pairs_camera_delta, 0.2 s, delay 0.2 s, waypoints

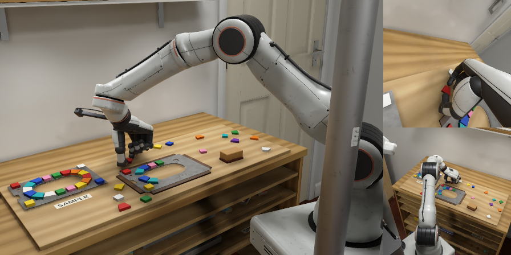R -205 116 1303, 1 94 33, 29 -32 90, 14, tips 25 41 154, 25 92 155, 9 62 105, -14 57 94, -30 56 84. Base. Camera 550, -1 -94 -33

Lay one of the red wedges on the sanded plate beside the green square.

position x=+0 y=+1 z=+0 rotation rx=-0.2 ry=-0.9 rz=-0.2 grip=-8 thumb thumb_x=+1 thumb_y=+7 thumb_z=-1 index index_x=+1 index_y=-6 index_z=-1 middle middle_x=+0 middle_y=+0 middle_z=-3 ring ring_x=+0 ring_y=+0 ring_z=-3 little little_x=+0 little_y=+0 little_z=-3 | base forward=+0 left=+0 turn_left=+0.0
